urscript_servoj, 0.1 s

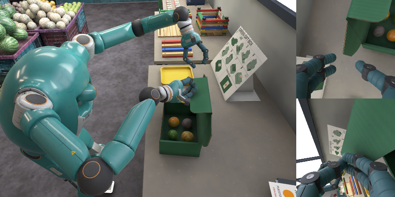R joints 90 59 -54 115 -139 38 48, 607 16 266, 66 69 -29, -21 -20 -96, 0, tips 0 -5 145, 12 2 146, -12 4 146. L joints 96 68 -41 87 -90 82 -129, 641 216 264, 40 -35 -85, -91 -24 -33, 33, tips 0 26 145, 12 -24 146, -12 -24 146. Torso joints 404. Base. Camera 535 -711 790, -12 77 -63, 99 12 -4
servoj([1.5640, 1.0285, -0.9381, 1.9995, -2.4291, 0.6631, 0.8405]) # right
rq_move(255) # right
set_thumb([0.000, -0.005, 0.145]) # right
set_index([0.012, 0.002, 0.146]) # right
set_middle([-0.012, 0.004, 0.146]) # right
servoj([1.6761, 1.1897, -0.7216, 1.5105, -1.5773, 1.4353, -2.2592]) # left
rq_move(189) # left
set_thumb([0.000, 0.026, 0.145]) # left
set_index([0.012, -0.024, 0.146]) # left
set_middle([-0.012, -0.024, 0.146]) # left
set_torso([0.404])
set_base([0.000, 0.000, 0.0000])

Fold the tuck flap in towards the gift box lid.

servoj([1.5403, 1.0288, -0.9584, 1.9657, -2.4162, 0.5829, 0.7886]) # right
set_thumb([0.000, -0.003, 0.144]) # right
set_index([0.012, 0.003, 0.145]) # right
set_middle([-0.012, 0.004, 0.145]) # right
servoj([1.6919, 1.1478, -0.7294, 1.4330, -1.5750, 1.4333, -2.3533]) # left
